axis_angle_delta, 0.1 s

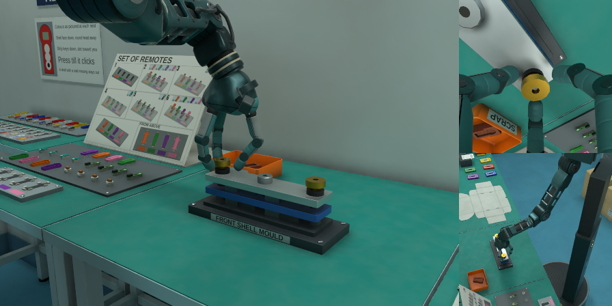R 320 377 99, -12 4 -99, -93 34 13, 43, tips 0 -30 152, 26 15 152, -26 15 153. Base. Camera 250 -390 313, 10 96 -25, 99 -11 0

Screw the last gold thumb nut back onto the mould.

position: 0.0 0.0 0.0; rotation: 0.29 -0.29 0.91 0.5; gripper: 4.3; thumb: 0.0 0.0 0.0; index: 0.1 0.0 -0.1; middle: 0.0 0.0 0.0
